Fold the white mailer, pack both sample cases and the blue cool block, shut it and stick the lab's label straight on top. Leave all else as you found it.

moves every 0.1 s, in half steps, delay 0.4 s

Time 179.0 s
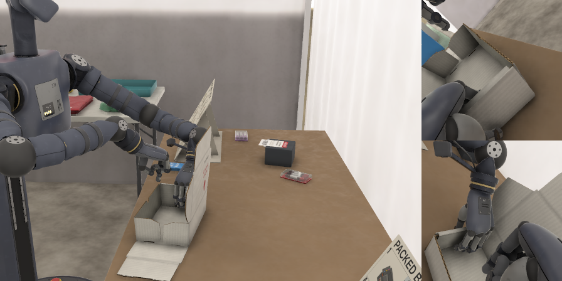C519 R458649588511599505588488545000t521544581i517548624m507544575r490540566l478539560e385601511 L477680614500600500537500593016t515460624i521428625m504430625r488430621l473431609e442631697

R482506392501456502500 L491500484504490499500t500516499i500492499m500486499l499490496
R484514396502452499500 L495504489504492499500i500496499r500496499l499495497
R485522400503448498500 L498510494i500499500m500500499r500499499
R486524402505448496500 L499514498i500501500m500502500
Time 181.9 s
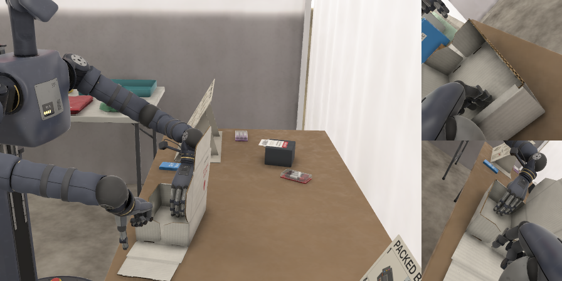C519 R448659525504599514525486596052t515502624i515595626m507544575r490540566l478539560e368603504 L474681609501600502527497596096t515510624i521397625m504396626r488395621l473401605e442631696

R502524499t500504499i500498501m500500499
R502516499500500500500t500501499i500499498
R502508499t500503499i500497499
Rt501507499i501493498m500500497r500500497l501501498
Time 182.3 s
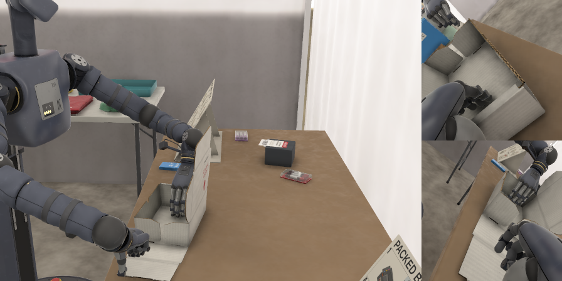C519 R446677518505598520520480596032t516515609i516579609m507544575r490540566l478539560e373611508 L474681609501600502527497596096t515510624i521397625m504396625r488395621l473401605e442631696

Rt500499500i500500499m499500500r500500501l501500500
Rm500500501r500500501
Rm500500502 Lm500501502
R503502500
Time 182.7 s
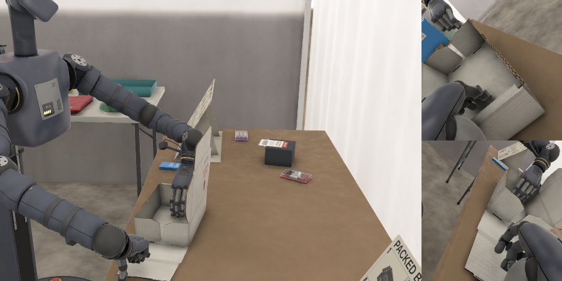C519 R447681518505598520521479596028t516517607i516577609m507544574r490540566l478539560e375613509 L474681609501600503528497596096t515510624i521397625m504396625r488395621l473401605e442631696

R502516503
R502528506
R503524508
R505510511
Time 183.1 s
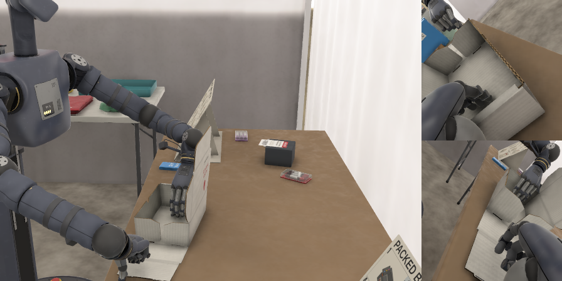C519 R447681518505598520521479596028t516517607i516577607m506544574r490540566l479539559e375613509 L474681609501600503527497596096t515510624i521397625m504396625r488395621l473401605e442631696

R505504514
R503504515
R504504512
R504504509
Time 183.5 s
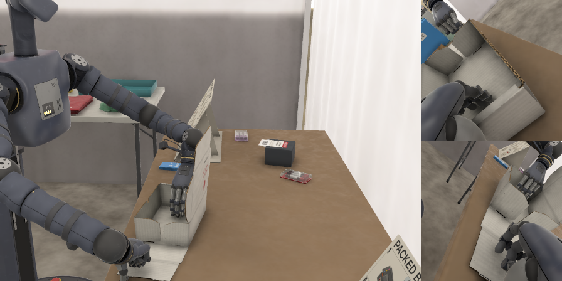C519 R447684519505598520521479596029t516517607i516577607m506544574r490540566l479539560e376615510 L474681609501600502527497596096t515510624i521397625m504396626r488395621l473401605e442631696

R503504510 Lm500501500
hold
R503500508t500501499
R502492506 Lm500500501
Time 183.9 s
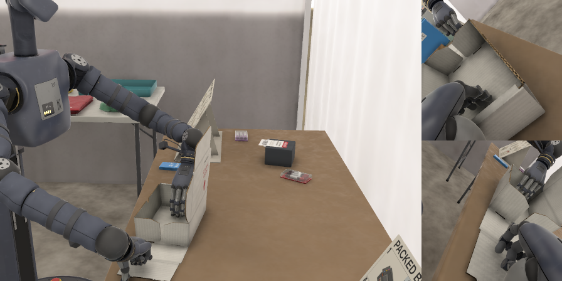C519 R447684521505598520521480596029t516516607i516577607m506544574r490540566l479539560e375615510 L474681609501600502527497596096t515510624i521397625m504396626r488395621l473401605e442631696

R503478508
R503466510t500502499
R503462515 Lm499499501
R506462518
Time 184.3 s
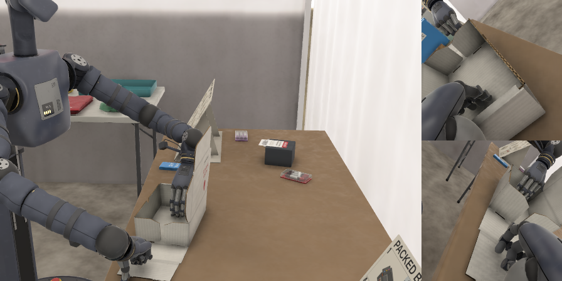C519 R447684521505598519521480596030t516515607i516577607m506544574r490540566l479539560e375614510 L474681608501600503527497596096t515510624i521397625m504397625r488395621l473401605e442631696

R508464521t499503498
R509466526e499482491 Lm499497500
R509470530
R509474533
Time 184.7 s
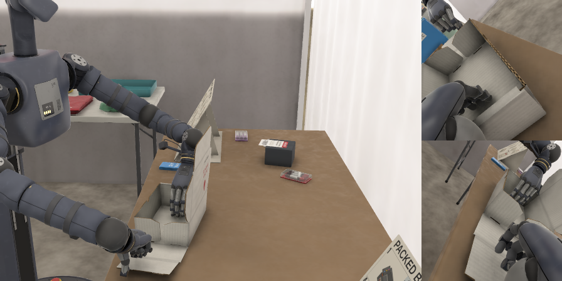C519 R447679522505598520521480596030t517515607i516577607m506544574r490540566l479539560e373612508 L474681608501600503527497596096t515510624i521397625m504398625r488395621l473401605e442631696

R508480531 Lm500496501
R506490523
R502512499
R497532475
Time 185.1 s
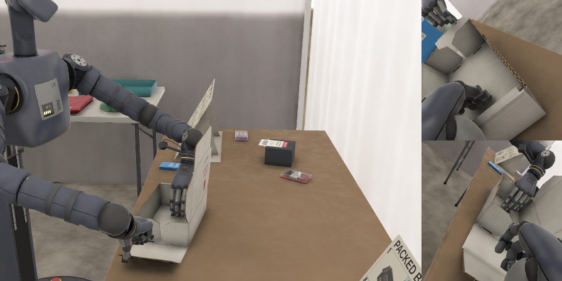C519 R448672525505598520521480596029t517517607i516577607m506544574r490540566l479539560e371608506 L474681609501600503527497596096t515510624i521397625m504398625r488395621l473401605e442631696

R492544459506500501500 Lm500496500
R491546453509500499500t498500500
R494548460t499499500
R497552475t500498501
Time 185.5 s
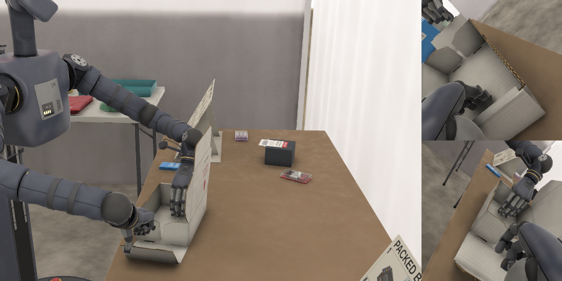C519 R449668529505598519521480596027t516518606i516577607m506544574r490540566l479539560e370608506 L474681609501600503527497596096t515510624i521397625m504397626r488395621l473401605e442631696

R500544493
R501528502
R502512503
hold
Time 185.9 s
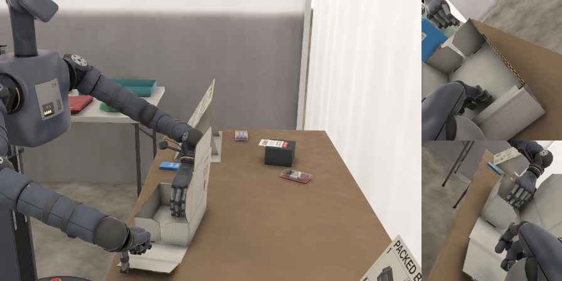C519 R447678520506597523521476595027t515518606i516577607m506544574r490540566l479539560e373613508 L475681609501600502527497596096t515510624i521397625m504396625r488395621l473400605e442631697

Lm499496500
hold
hold
hold
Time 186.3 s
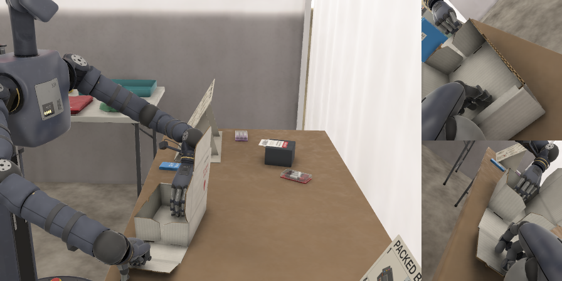C519 R447684520506597523521476595029t515517607i516577607m506544574r490540566l479539560e376616511 L475681609501600502527497596096t515510624i521397625m504396625r488395621l473400605e442631697

R502502506
R502502513e501494494
R504502519501500502500
R505500521
R504500519
R503496515502500499500
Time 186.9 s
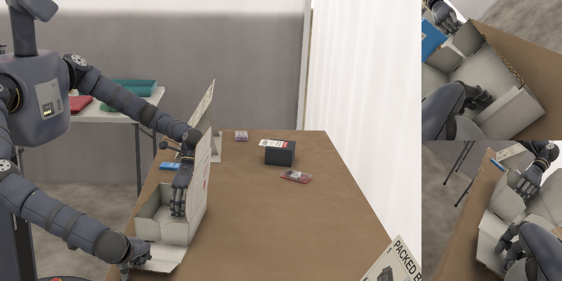C519 R447684521506597523521476595029t515517607i516577607m506544574r490540566l479539560e375616511 L475681609501600503527497596096t515510624i521397625m504396625r488395621l473400605e442631696

R504476512510500497500
R504452512519500496500
R504442516521500495500
R508442524518500497500
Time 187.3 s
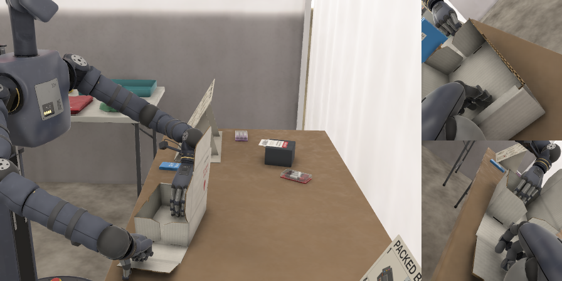C519 R448684525505597524521476595029t515517607i516577607m506544574r490540566l479539560e375615510 L475681609501600503527497596096t515510624i521397625m504396625r488395621l473400605e442631696

R509444530512500499500t501500500
R511446536
R512448543500500500500e486474488
R511452546496500501500e492472489
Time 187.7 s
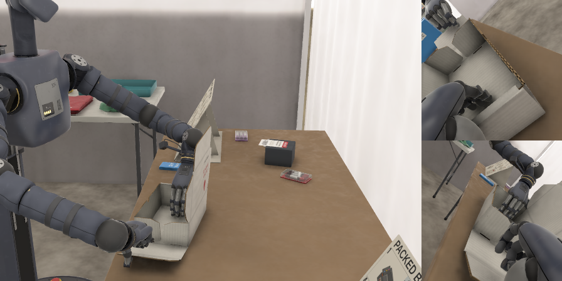C519 R449674529508593535520464591029t515516607i516577607m506544574r490540566l479539560e373614509 L475681609501600503527497596096t515510624i521397625m504396625r488395621l473400605e442631696

R512458551494500502500t500500499e497478492
R514464554494500502500e502482496
R515470558491500501500
R517476562491500501500 Lm499495500
